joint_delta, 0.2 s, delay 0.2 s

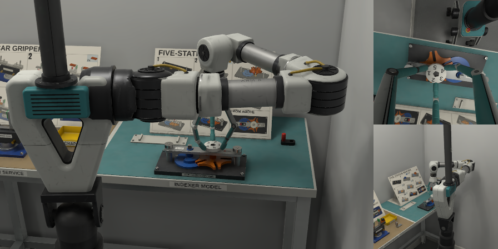R joints 84 97 -76 131 -87 92 155, 299 -364 81, 0 0 -100, 50 86 0, 49, tips 0 -29 199, 27 16 199, -28 16 199. Torso joints 314. Base. Camera -999 -286 766, 90 0 -43, -1 -100 -2

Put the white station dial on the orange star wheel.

R493500493500492489509486t500509498i485492496m515491496 B500500500
